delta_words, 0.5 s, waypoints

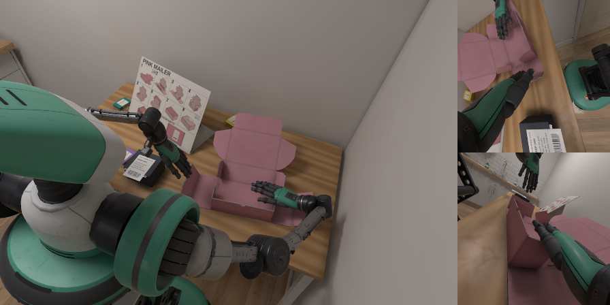R 211 928 554, -43 90 10, -72 -40 57, 30, tips 59 103 73, 27 144 97, 4 153 102, -17 145 97, -40 120 88. L -197 783 611, -44 90 0, -90 -44 0, 30, tips 55 -104 74, 27 -143 97, 4 -153 102, -17 -145 97, -40 -123 85. Base. Camera 937, 5 74 67, 100 -6 0

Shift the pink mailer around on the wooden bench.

R left 1 down 11 near 2 tipaway 0 close 1t496502500i500500500m500500501r500500500l499502497 L right 122 up 1 near 49 tipaway 0 open 1t499500500i500499499m500500500r500501501l500499499 B500500500
